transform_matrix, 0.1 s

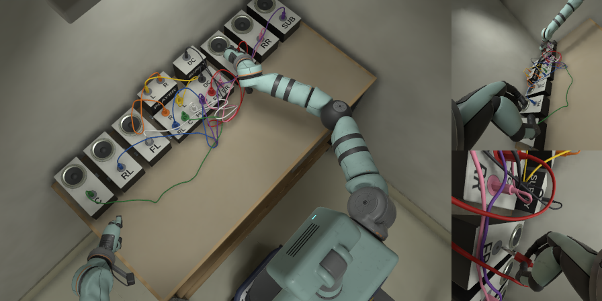R 760 -444 117, 28 -77 -57, 94 34 0, 3, tips 15 28 90, 15 48 91, 5 38 52. L 554 253 232, 17 -20 -97, -64 73 -26, 12, tips 14 -22 90, 14 -57 91, 5 -37 62. Base. Camera 214 192 1421, 23 -24 -94, -73 -69 0
right matrix: -0.191 0.941 0.279 0.760 0.541 0.338 -0.770 -0.444 -0.819 0.004 -0.573 0.117; gripper: 0.003; thumb: 0.015 0.028 0.090; index: 0.015 0.048 0.091; middle: 0.005 0.038 0.052
left matrix: -0.753 -0.636 0.168 0.554 -0.658 0.727 -0.198 0.253 0.004 -0.260 -0.966 0.232; gripper: 0.012; thumb: 0.014 -0.022 0.090; index: 0.014 -0.057 0.091; middle: 0.005 -0.037 0.062
base: 0.000 0.000 0.000

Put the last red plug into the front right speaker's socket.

right matrix: -0.188 0.941 0.282 0.760 0.515 0.339 -0.788 -0.444 -0.837 -0.003 -0.548 0.117; gripper: 0.000; thumb: 0.015 0.037 0.086; index: 0.017 0.039 0.085
left matrix: -0.753 -0.636 0.169 0.554 -0.658 0.727 -0.198 0.253 0.003 -0.260 -0.966 0.232
